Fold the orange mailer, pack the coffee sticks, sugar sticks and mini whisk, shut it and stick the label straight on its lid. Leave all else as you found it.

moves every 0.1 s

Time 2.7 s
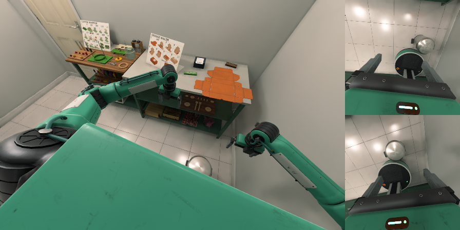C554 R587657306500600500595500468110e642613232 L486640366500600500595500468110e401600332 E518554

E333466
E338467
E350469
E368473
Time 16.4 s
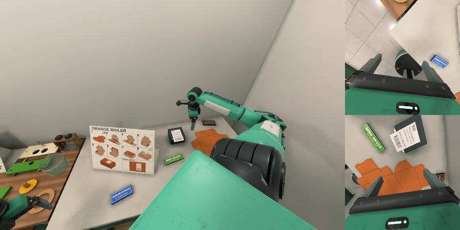C540 R534637389500600500501500600110e611595338 L371645266500600500566500575110e368605174 E451540

hold
hold
hold
R501502499 L501502499
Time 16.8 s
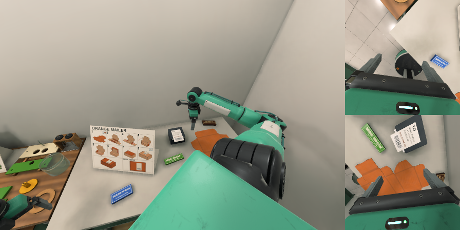C540 R534637390500600500501500600110e612595338 L371645266500600500566500575110e368605175 E451540

R501507499e499506502 L500507499e500508502
R500514499e499515502 L500515499e500517502
R500521498e499520502 L500521499e500522501
R500525499e499521501 L500525499e501523501
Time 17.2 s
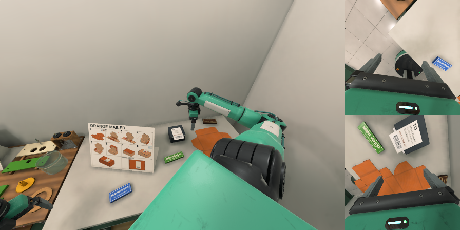C540 R534638389500600500501500600110e612594338 L371646266500600500566500575110e368604175 E451540

R500522499e499520501 L500523498e501522501
R500518498e499518502 L501519498e500519501
R501518498e500518502 L501519498e500519501
R501519498e499519502 L500520499e500520501
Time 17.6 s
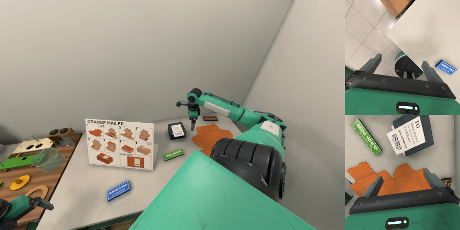C540 R534638390500600500501500600110e612594338 L371647266500600500566500575110e369605174 E451540

R500518499e499519502 L500520499e500520501
R500517499e499518502 L500518499e500520501
R500515498e499517502 L500515498e499519501
R500510498e499514503 L500510498e499515502
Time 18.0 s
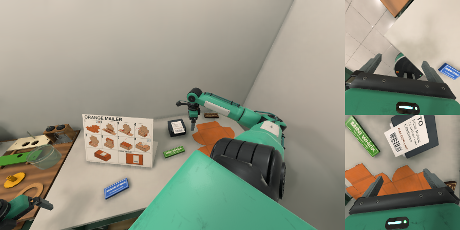C540 R534637389500600500501500600110e612594338 L371646266500600500567500575110e369605174 E451540

hold
hold
hold
hold
hold
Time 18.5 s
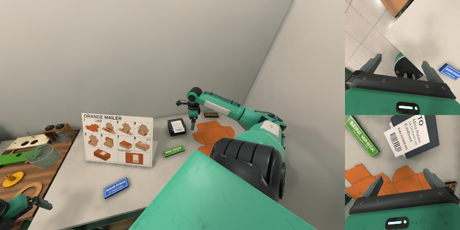C540 R534637390500600500501500600110e612595338 L371645266500600500566500575110e368605175 E451540

R506501505500500500472 L505499499500499500460
R512503513 L510499498500497500460
R521506523 L518500497500495500460
R529508532 L524500497500493500460
